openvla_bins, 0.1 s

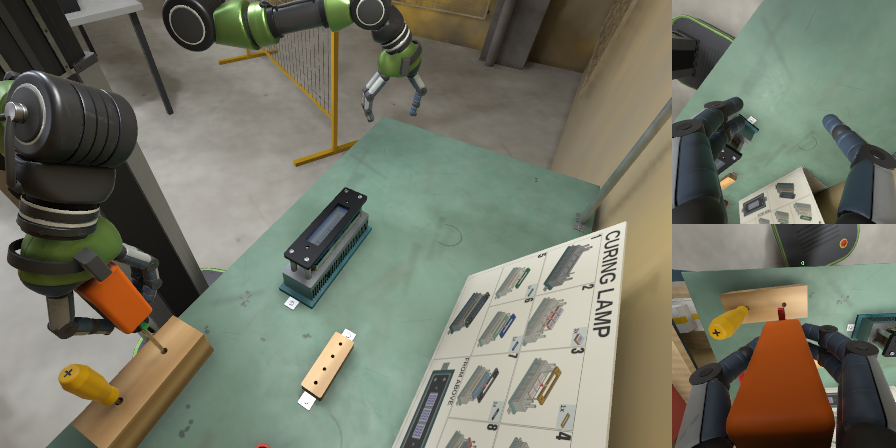R -269 105 437, 0 67 74, 49 -65 58, 36, tips 0 -27 145, 12 26 146, -12 26 146. L 128 -259 794, -2 68 74, 99 -11 13, 87, tips 0 53 146, 12 -52 147, -12 -51 146. Base. Camera 622, 1 -67 -74

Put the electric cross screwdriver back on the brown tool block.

127 128 129 128 128 128 42 128 128 128 128 128 128 128 128 128 128 128 128 128 128 128 178 128 128 128 128 128 128 128 128 128 128 128 128
